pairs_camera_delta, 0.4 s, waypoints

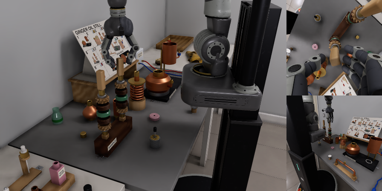R -94 -146 1070, 1 89 45, -99 8 -13, 45, tips 0 -35 176, 30 33 178, 0 33 178, -30 34 178. Base. Camera 1477, 0 -90 -44

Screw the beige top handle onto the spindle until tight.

position x=-1 y=+0 z=+1 rotation rx=-0.6 ry=-40.6 rz=-20.1 grip=+1 thumb thumb_x=+0 thumb_y=-1 thumb_z=+0 index index_x=+0 index_y=+0 index_z=+0 middle middle_x=+0 middle_y=-1 middle_z=+0 ring ring_x=+0 ring_y=+0 ring_z=+0 | base forward=+0 left=+0 turn_left=+0.0
